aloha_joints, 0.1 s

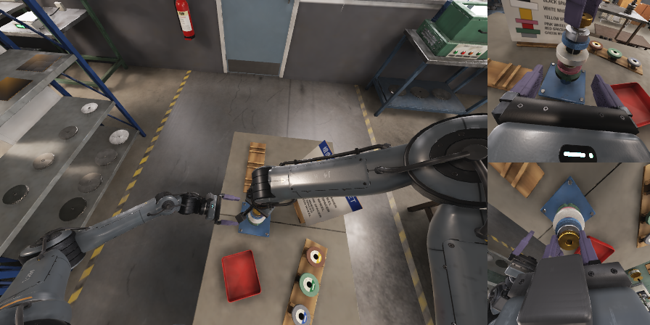R joints 111 0 -132 109 -45 8 -138, 385 -15 209, 0 0 -100, -47 -88 0, 39. L joints 18 51 -57 101 -30 21 -153, 377 76 139, 12 -93 -34, -99 -13 0, 94. Torso joints 563. Base. Camera 225 12 859, 48 9 -87, 19 -98 0
[0.323, 0.898, -0.992, 1.765, -0.521, 0.359, -2.678, 1.00, 1.946, 0.005, -2.303, 1.902, -0.778, 0.146, -2.409, 0.41, 0.563, 0.000, 0.000, 0.000]

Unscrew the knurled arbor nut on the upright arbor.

[0.323, 0.898, -0.992, 1.765, -0.521, 0.359, -2.678, 1.00, 1.945, 0.005, -2.303, 1.902, -0.778, 0.146, -2.409, 0.53, 0.563, 0.000, 0.000, 0.000]
